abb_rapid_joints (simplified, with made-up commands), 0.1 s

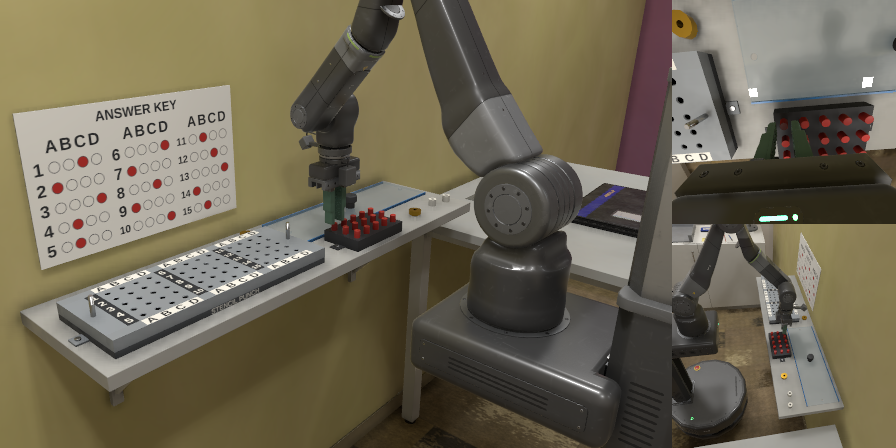R joints 4 41 96 0 44 -3, 511 -93 55, -1 0 -100, 0 -100 0, 21. Torso joints 487. Base. Camera -270 814 498, 61 -71 -36, -76 -65 1
MoveAbsJ [3.5,41.0,95.5,0.0,43.7,-3.4], v10, fine, tool0;
g_MoveTo 20.6;
Set_torso [487.1];
Set_base [0.0,0.0,0.0];

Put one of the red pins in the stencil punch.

MoveAbsJ [3.5,42.2,95.9,0.0,42.1,-3.4], v80, fine, tool0;
